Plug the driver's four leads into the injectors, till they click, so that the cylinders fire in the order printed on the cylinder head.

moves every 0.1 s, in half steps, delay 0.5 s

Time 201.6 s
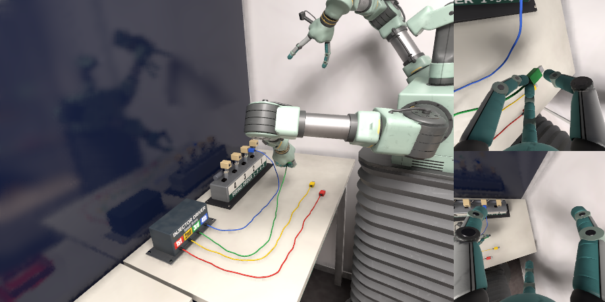C521 R578516539472568568591497541142t500418647i571541647m429541647e650489539 L548623517519574565522433571021t500535647i509495649m491495648e519547418

L456476472500450500500e500498481
L456480474500450500500
L457484476501450502500
L458484480501450502500
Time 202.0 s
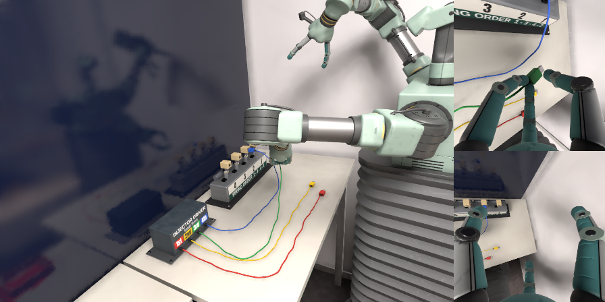C521 R577516538472568568591497541142t500418647i571541647m429541647e650489539 L539617511500574567502433574021t500535647i509495649m491495648e518549409

L457486482501450502500
L457490484501450502500
L458494486501450502500
L459496490501450502500e500492534
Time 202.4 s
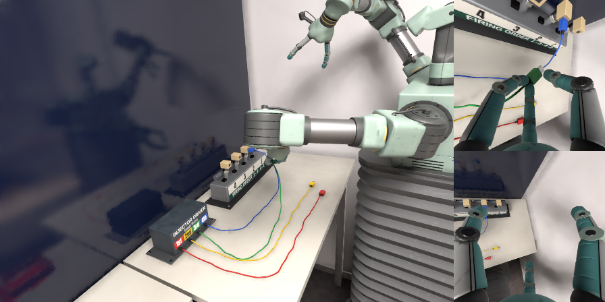C521 R577517538472568568591497541142t500418647i571541647m429541647e650489538 L531614507482574565482433572021t500535647i509495649m491495648e518549406

L458498492500450500500e502492539
L457500497500450500500e505488549
L452504500501450502500
L449506505501452502500
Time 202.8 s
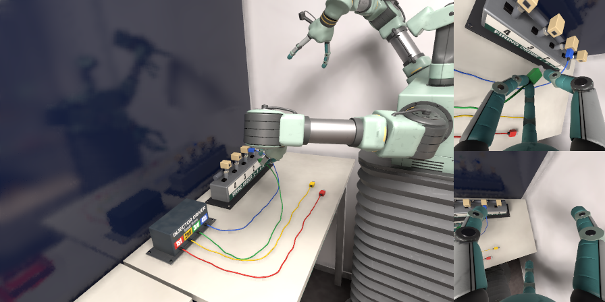C521 R577516538472568568591497541142t500418647i571541647m429541647e650489538 L523613504465573558464432564021t500535647i509495649m491495648e518549408

L442508516501458502500
L439508521500466500500
L447508525500478500500
L460504519
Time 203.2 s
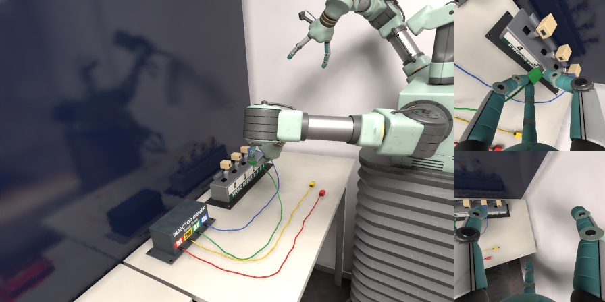C521 R577516538472568568591497541142t500418647i571541647m429541647e650489539 L515613503450573546448432551021t500535647i509495649m491495648e518547414

L477500513
hold
hold
hold
